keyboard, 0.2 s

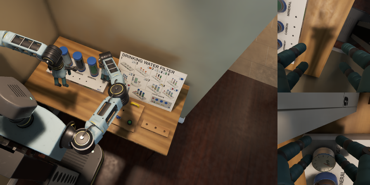R -112 1263 693, 0 100 0, -34 0 -94, 38, tips 19 -27 131, 19 27 131, -19 27 131, -19 -28 131. L -317 1012 528, 0 100 0, -4 0 -100, 56, tips 19 36 130, 19 -36 131, -19 -36 131, -19 36 131. Base. Camera 1322, 7 91 42, 100 -8 0

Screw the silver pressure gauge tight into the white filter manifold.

R> a1 s1 e6 x25 thumb 0 12 -4 index 0 -19 -7 middle 0 -20 -8 ring 0 19 -7
